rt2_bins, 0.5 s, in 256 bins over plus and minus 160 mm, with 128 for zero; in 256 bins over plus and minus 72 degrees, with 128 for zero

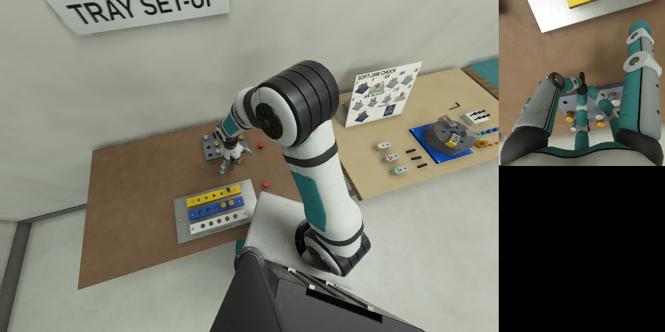R 340 400 105, 1 0 -100, 55 83 0, 12, tips 0 -14 145, 97 -31 142, 9 12 146, -8 11 145, -92 -30 144. Base. Head 18 66. Camera -1 208 875, 39 12 -91, 30 -95 0

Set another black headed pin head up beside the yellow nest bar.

0 33 133 127 128 128 151 255 128 127 129 128 128 128 129 129 129 127 129 129 129 128 128 128 128 128 128 128
